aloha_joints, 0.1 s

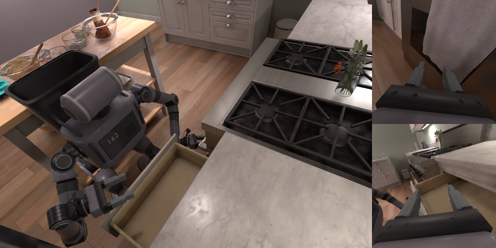R joints 43 35 8 120 -84 82 -11, 422 -196 900, 43 89 -17, 90 -44 0, 68. L joints 2 47 -59 103 -48 -91 -57, 371 394 428, 71 66 -23, 70 -71 10, 46. Torso joints 53. Camera 833 -293 1537, -45 50 -74, 83 55 -13
[0.043, 0.813, -1.027, 1.795, -0.831, -1.588, -1.003, 0.49, 0.752, 0.608, 0.141, 2.096, -1.461, 1.436, -0.186, 0.72, 0.053]

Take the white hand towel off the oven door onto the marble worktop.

[0.131, 0.573, -1.016, 1.644, -0.845, -1.736, -1.124, 0.49, 0.751, 0.608, 0.141, 2.096, -1.461, 1.436, -0.187, 0.72, 0.053]
